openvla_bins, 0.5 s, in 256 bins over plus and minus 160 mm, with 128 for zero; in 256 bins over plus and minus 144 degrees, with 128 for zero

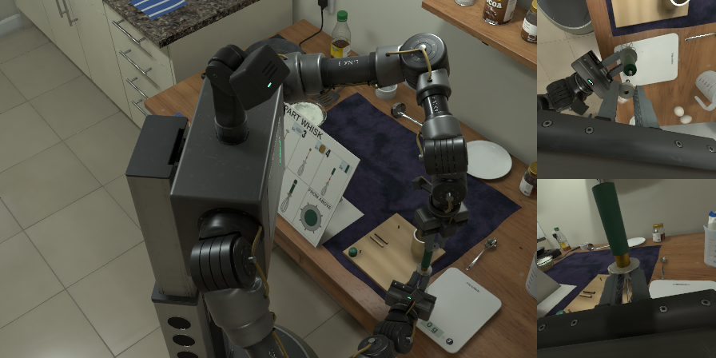R 387 231 1682, 47 -65 59, 88 33 -34, 13. L 388 152 1571, 3 69 72, 95 -23 18, 22. Base. Camera 1570, -4 -67 -74

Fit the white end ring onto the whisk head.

128 128 128 128 128 128 0 126 122 141 128 128 128 0 128 128 128
